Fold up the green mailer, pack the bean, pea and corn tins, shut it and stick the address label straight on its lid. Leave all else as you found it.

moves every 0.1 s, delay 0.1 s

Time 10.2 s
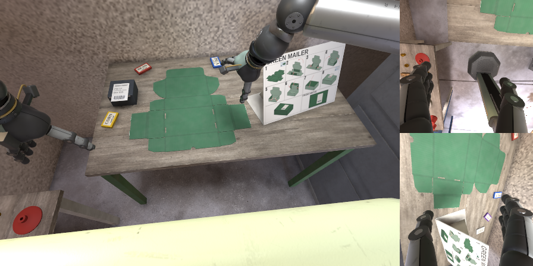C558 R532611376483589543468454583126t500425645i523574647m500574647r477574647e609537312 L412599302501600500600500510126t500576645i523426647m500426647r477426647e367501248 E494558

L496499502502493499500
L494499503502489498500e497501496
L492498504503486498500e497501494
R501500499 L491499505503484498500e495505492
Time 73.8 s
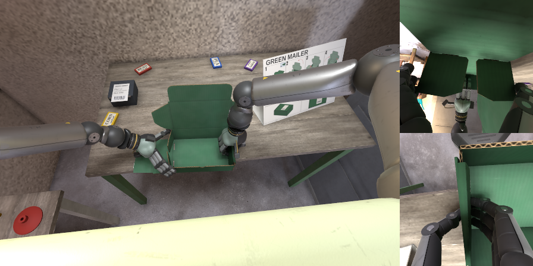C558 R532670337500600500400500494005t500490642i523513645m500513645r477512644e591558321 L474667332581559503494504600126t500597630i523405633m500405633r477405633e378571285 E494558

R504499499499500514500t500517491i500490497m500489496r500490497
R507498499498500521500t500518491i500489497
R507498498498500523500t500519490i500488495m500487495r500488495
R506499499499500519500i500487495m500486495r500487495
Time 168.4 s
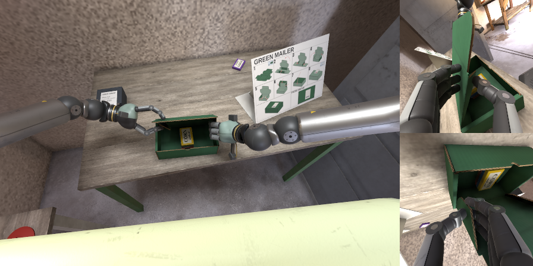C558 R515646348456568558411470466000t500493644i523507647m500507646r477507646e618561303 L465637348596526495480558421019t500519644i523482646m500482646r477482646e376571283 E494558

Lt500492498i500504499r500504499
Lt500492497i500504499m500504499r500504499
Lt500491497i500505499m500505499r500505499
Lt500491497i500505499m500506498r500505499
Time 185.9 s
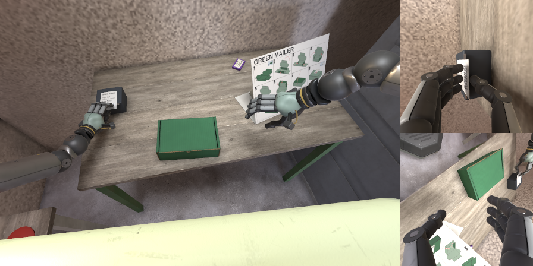C558 R552625344444581516422441522079t500451645i523548647m500548647r477548646e638544276 L397661384512529595496596471009t500515645i523487646m500487646r477487646e371583267 E494558

Lt500496500i500504500m500505500r500504500
Lt500496500i500504500m500505500r500504500
Lt500496500i500504500m500505500r500504500
Lt500496500i500505500r500504500
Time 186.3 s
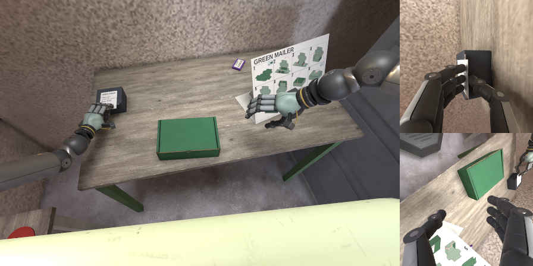C558 R552625344444581516422441522079t500451645i523548647m500548647r477548646e638544276 L397661384512529595496596471001t500511645i523490646m500492647r477490646e371583267 E494558

Lt500501500m500500499r500505500
Lt500498499i500500499m500502499r500500499
Lt500497498
Lt500495498i500500499m500503499r500499499
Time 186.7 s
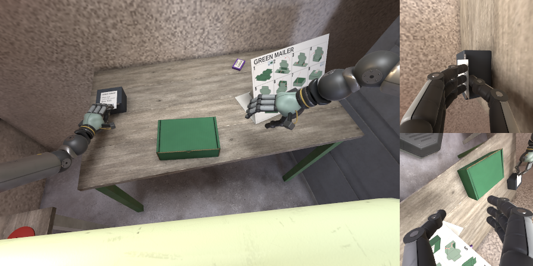C558 R552625344444581516422441522079t500451645i523548647m500548647r477548646e638544276 L397661384512529595496596471000t500511645i523493647m500493646r477494647e371583267 E494558

Lr500501500
Li500502500
hold
hold
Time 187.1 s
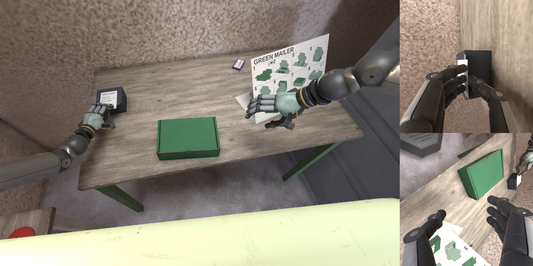C558 R552625344444581516422441522079t500451645i523548647m500548647r477548646e638544276 L397661384512529595496596471000t500510645i523493646m500493647r477493646e371583267 E494558

hold
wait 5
L499500500
hold
hold
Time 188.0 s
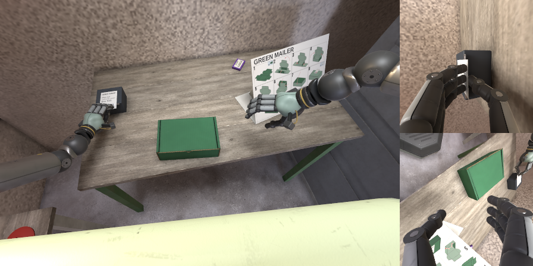C558 R552625344444581516422441522079t500451645i523548647m500548647r477548646e638544276 L397661384512529595496596471000t500510645i523493646m500493647r477493646e371583267 E494558

L501497490
L503494481
L505492473e488488487
L504484475m500503499e488485488
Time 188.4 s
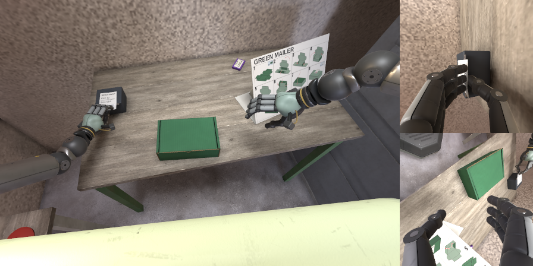C559 R552625344444581516422441522079t500451645i523548647m500548647r477548646e638544276 L397660380512529595496596471000t500509645i523493646m500494647r477494646e369582264 E494558

L505479476
L505475478
L504471480m500504499
L504466482
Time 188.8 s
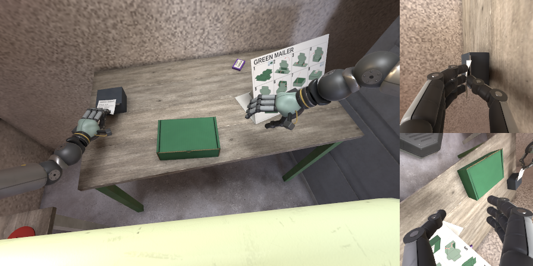C558 R552625344444581516422441522079t500451645i523548647m500548647r477548646e638544277 L399652370511529595496596471000t500508644i523494646m500493647r477494646e363575257 E494558

L503461484
L507460486500500499500
L527472488497501498500
L548485489494502498500
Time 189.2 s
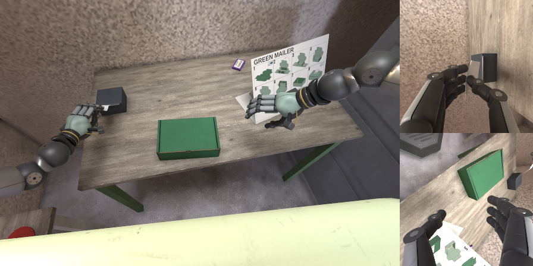C558 R552625344444581516422441522079t500451645i523548647m500548647r477548646e638544277 L401636363511529595497596471000t500508644i523494646m500494647r477494646e358565247 E494558

L558491490493502497500e503502514
L561492489493502497500e505503520
L560492489493502497500
L559492488492501497500
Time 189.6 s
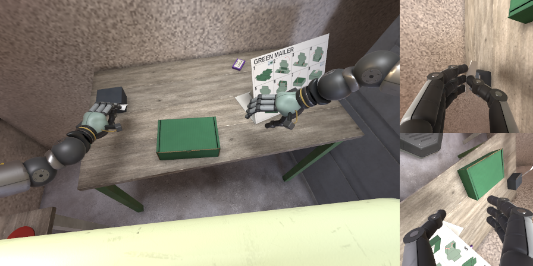C558 R552625344444581516422441522079t500451645i523548647m500548647r477548646e638544276 L428630357516540590500592460000t500508644i523494646m500494647r477494646e359566254 E494558

L558492488492501497500
L558491488493502497500
L560491489493502497500e519511536
L559491489492502498500e523508540
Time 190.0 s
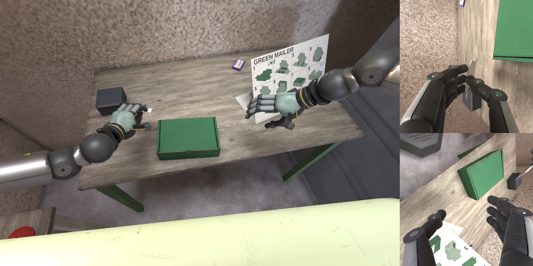C558 R552625344444581516422441522079t500451645i523548647m500548647r477548646e638544277 L450627353519548586502587451000t500508644i523494646m500494647r477494646e364570263 E494558

L555492489493502498500e525508538
L550493489494502498500e527513534
L545495489494502498500t500498500e531526525
L542495490494501498500e538548514
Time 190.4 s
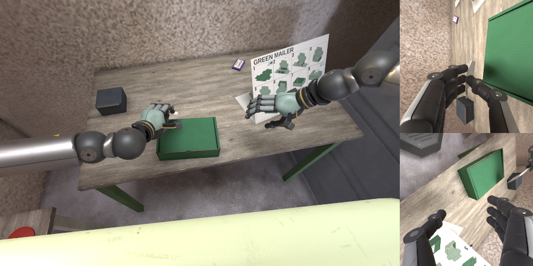C558 R552625344444581516422441522079t500451645i523548647m500548647r477548646e638544276 L477623347524556579503581442000t500508644i523494646m500494647r477494646e378578282 E494558

L538496491494501498500e549564502
L527498493496501499500e544552497
L512498496e524526498
Le507506500
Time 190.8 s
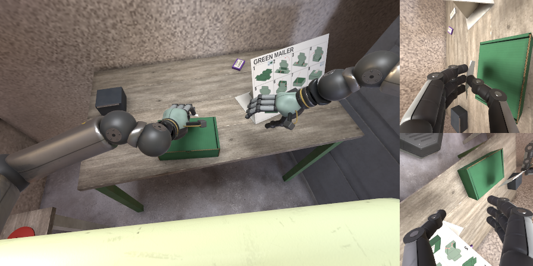C558 R552625344444581516422441522079t500451645i523548647m500548647r477548646e638544276 L492622344526561575505577436000t500509645i523494646m500494647r477494646e394598282 E494558

L498500499499500500500
Le500499501
hold
hold
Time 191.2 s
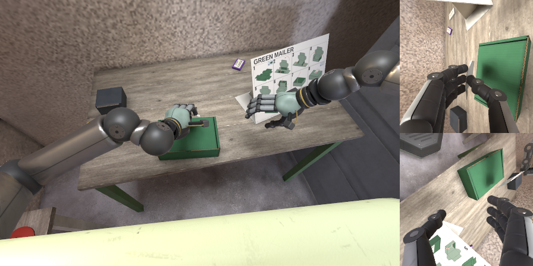C558 R552625344444581516422441522079t500451645i523548647m500548647r477548646e638544276 L491622345526561575505576436000t500509645i523494646m500494647r477494646e395599282 E494558

hold
L501511501
L502524503501499501500
L498526504501498501500
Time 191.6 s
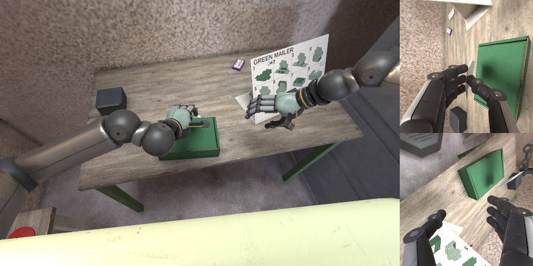C558 R552625344443581516422441522079t500451645i523548647m500548647r477548646e638544276 L492626345526562574504576435000t500509645i523494646m500494647r477494646e391592285 E494558

L497522502e495474516
L498519499e499479514
L499518496
L499517492
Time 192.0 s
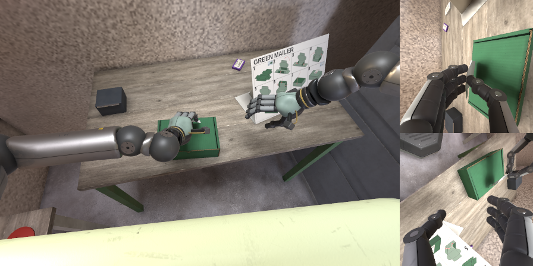C558 R552625344444581516422441522079t500451645i523548647m500548647r477548646e638544276 L492636346524562575505577436000t500509645i523494646m500494647r477494646e390582291 E494558

L500516489
L500516488
L500516489
L500516489e513489515
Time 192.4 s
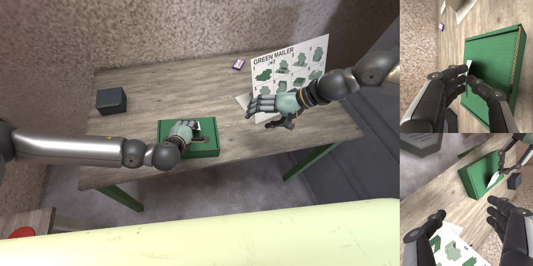C558 R552625344444581516422441522079t500451645i523548647m500548647r477548646e638544276 L493642342524562575505576436000t500509645i523494646m500494647r477494646e392579295 E494558

L500516489e515490515
L500516489e515495512
L500517489e515499510
L499513492e512500507
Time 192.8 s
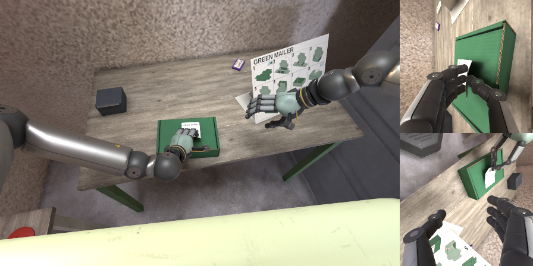C558 R552625344444581516422441522079t500451645i523548647m500548647r477548646e638544276 L493651337524562575505576436000t500509645i523494646m500494647r477494646e400574302 E494558

Le505501502
hold
hold
hold
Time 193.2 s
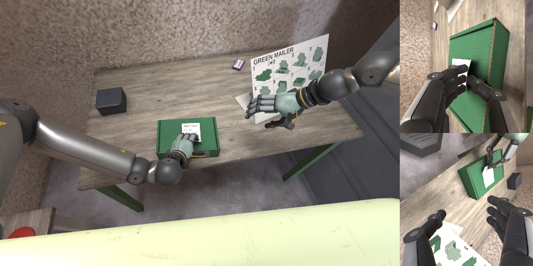C558 R552625344444581516422441522079t500451645i523548647m500548647r477548646e638544276 L493654336524562575505576436000t500509645i523494646m500494647r477494646e402574303 E494558

hold
L499500498
L498500497
hold
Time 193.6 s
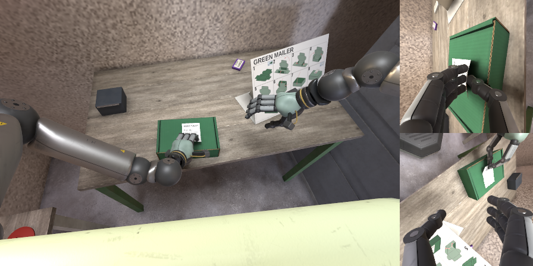C558 R552625344444581516422441522079t500451645i523548647m500548647r477548646e638544276 L493654336524562575505576435000t500509645i523494646m500494647r477494646e402574303 E494558

hold
hold
L503499499496500499500t500499500m500502499
L503498500491500499500t500501500m500501500
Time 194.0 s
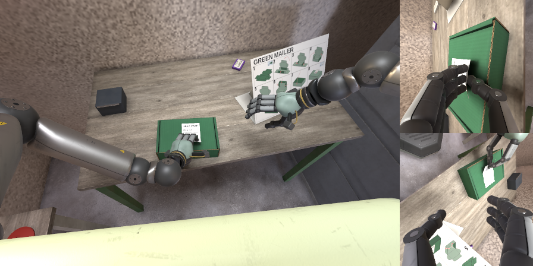C558 R552625344444581516422441522079t500451645i523548647m500548647r477548646e638544276 L493654336524562574504576435000t500509645i523494646m500494647r477494646e402574303 E494558

L497499501489500499500t500501500m500499500
L496499502489501499500i500499500r500499500
L497499503488501499500t500501500m500499500
L498499504487500500500t500499500m500501500
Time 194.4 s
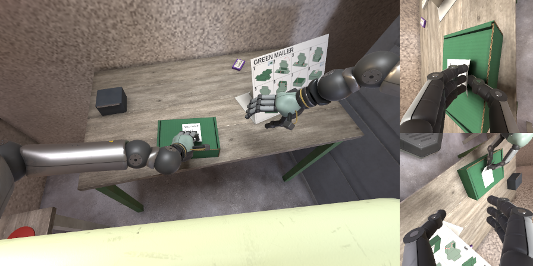C558 R552625344444581516422441522079t500451645i523548647m500548647r477548646e638544277 L494653337526573563506564423000t500510645i523494646m500493647r477494646e392589288 E494558

L498499505486500500500t500503500i500496500m500497500r500497500
L498498506482500499500t500502500i500499500m500499500r500499500
L498499507479500499500t500505500i500496500m500495500r500496500
L498498508477500499500t500503500i500499500m500498500r500499500e522483530
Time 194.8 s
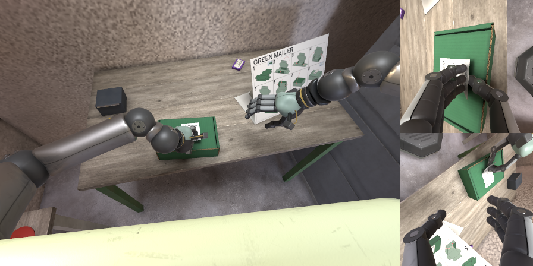C558 R552625344443581516422441522079t500451645i523548647m500548647r477548646e638544277 L493653339527586544507544410002t500511645i523491646m500491647r477492646e398598286 E494558

L499498508475500498500t500506500i500496500m500495500r500496500e518471534
L499498508475500498500t500504500i500498501m500499500r500498501e517466533
L499499507479500499500t500507499i500495500m500496499r500495500e516470527
L499501506484500499500t500504499i500498500m500499499r500498500e514476521
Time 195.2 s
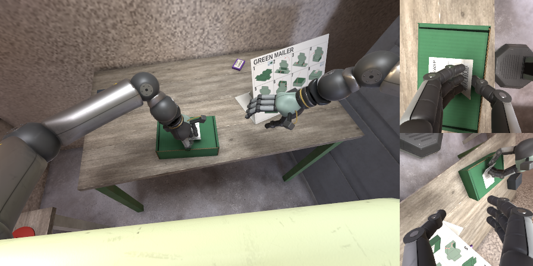C558 R552625344444581516422441522079t500451645i523548647m500548647r477548646e638544276 L492654341529595507507505400011t500517645i523488647m500488647r477488647e407585300 E494558

L499503503491501499500t500506500i500495500m500495500r500495500e509484513
L499504501t500504500m500497500
L499504499500500500500t500507500i500493500m500494500r500493500e501494503
L499503498t500504500i500496500m500496500e500493503
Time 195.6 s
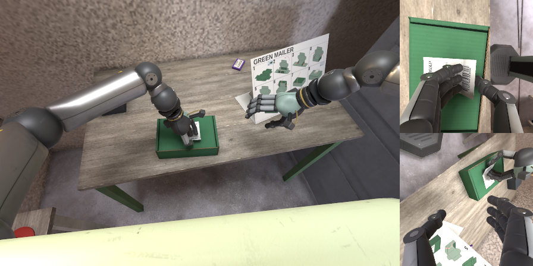C558 R552625344444581516422441522079t500451645i523548647m500548647r477548646e638544276 L492655342530595498507496400021t500522644i523483646m500484647r477485645e409580304 E494558

L499502496t500507500i500494500m500494500r500489501e499494503
L499502496i500497500m500496500r500488502e499495502
L500501495t500510500i500494500m500494500r500483503e499497501
L499501496t500502500i500497500m500497500r500483503
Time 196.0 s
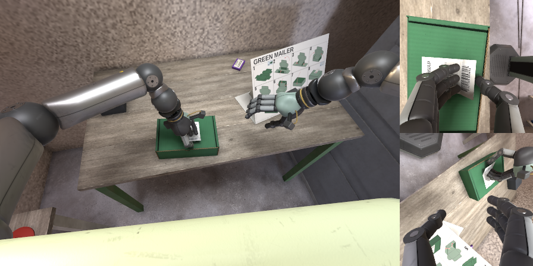C558 R552625344443581516422441522079t500451645i523548647m500548647r477548646e638544276 L492655341530596498507496400030t500527644i523479646m500479647r477482644e408578304 E494558

L499501497t500502500i500494500m500494500r500480503
L499502498t500499501r500481503
L499502498t500503500i500493500m500493500r500477502
L499502497t500501500i500497500m500497500r500482502
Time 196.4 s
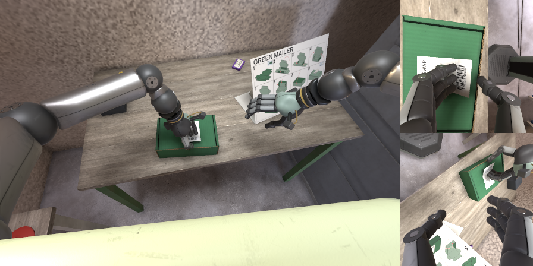C558 R552625344444581516422441522079t500451645i523548647m500548647r477548646e638544277 L492655340529596499507496400039t500530645i523473647m500473647r477472645e408578305 E494558

L499501497t500504500i500495500m500495500r500479502
L499498498t500507500i500493500m500493500r500478501e499494502
L499492499t500507500i500493500m500493500r500479500e498486505
L500484500e498483506
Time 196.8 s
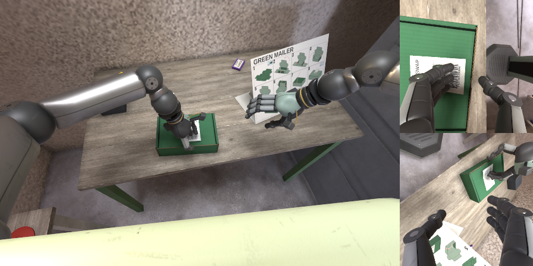C558 R552625344444581516422441522079t500451645i523548647m500548647r477548646e638544276 L492654339529596499507496400049t500534645i523467647m500467647r477455647e407577305 E494558

L500485499m500497500r500507500
L499492498r500515500
Lr500516500
Lr500510500
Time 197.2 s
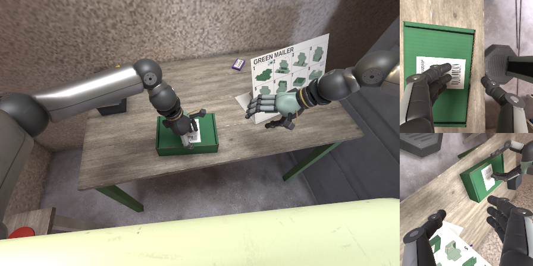C558 R552625344444581516422441522079t500451645i523548647m500548647r477548646e638544276 L492650338530596498507496400056t500538645i523464647m500463647r477456646e406572306 E494558

hold
hold
hold
L500499500
hold
